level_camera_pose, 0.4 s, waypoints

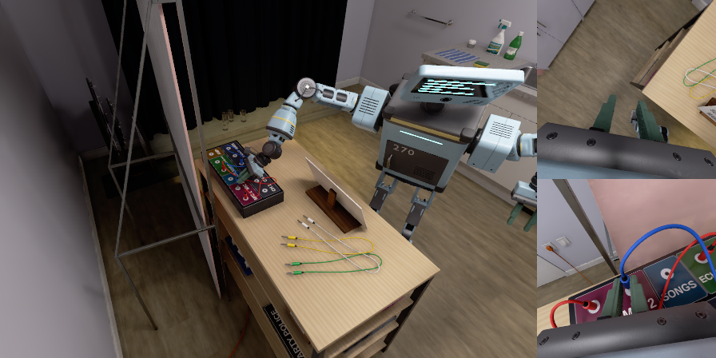R -137 963 1085, -73 64 -22, -30 -1 95, 13. L 761 731 621, -15 97 -21, -82 0 58, 33. Base. Camera 1086, 0 66 75, 100 0 0
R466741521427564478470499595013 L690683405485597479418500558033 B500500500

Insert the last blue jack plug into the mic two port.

R466743521427564478470499595000
